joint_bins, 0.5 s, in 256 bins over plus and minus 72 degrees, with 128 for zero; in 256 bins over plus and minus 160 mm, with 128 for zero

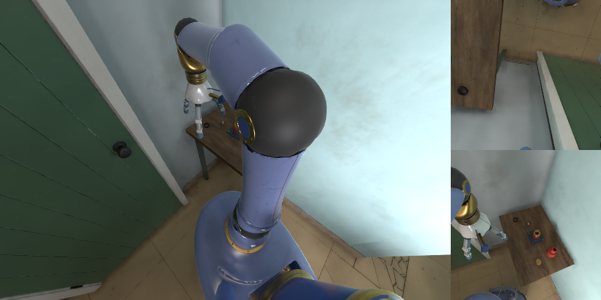R joints 1 0 -1 99 0 81 -92, 422 -11 1161, 0 0 -100, 0 100 0, 142, tips 0 -82 147, 71 41 147, -71 41 147. Torso joints 530. Base. Camera 4 117 1545, 52 -28 -80, -47 -88 0

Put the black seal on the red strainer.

128 127 128 128 128 128 128 255 128 128 128 128 128 128 128 128 128 128 167 189 119
